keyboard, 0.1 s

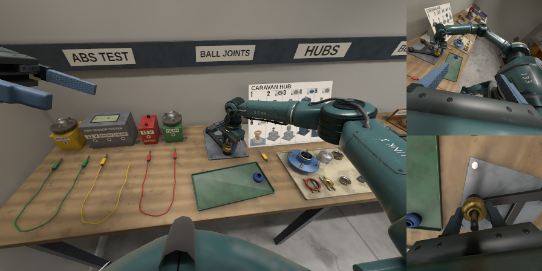R 116 492 477, -1 100 0, -57 -1 82, 51. L -211 103 218, 91 40 6, 19 -30 -94, 110. Base. Camera 541, 0 66 75, 100 0 0

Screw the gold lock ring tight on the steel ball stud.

R> e12 x10
